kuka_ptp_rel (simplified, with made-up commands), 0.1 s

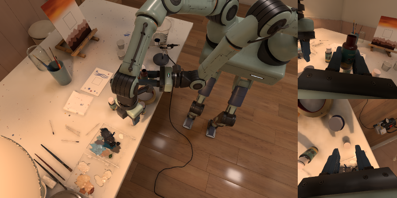R joints 30 43 28 67 -40 65 22, 460 -360 65, 0 0 -100, 34 94 0, 40. L joints -57 71 -18 95 157 66 7, 312 -379 132, 35 -94 0, -94 -35 0, 30. Torso joints 274. Camera 708 -182 713, -47 -20 -86, -39 92 0

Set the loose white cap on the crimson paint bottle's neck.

R: PTP_REL {A1 0.49, A2 0.79, A3 0.63, A4 0.04, A5 -0.90, A6 -0.45, A7 0.42}
L: PTP_REL {A1 -0.01, A2 -0.03, A3 -0.01, A4 -0.02, A5 -0.02, A6 -0.05, A7 0.02}
L: GRIP(24.0)
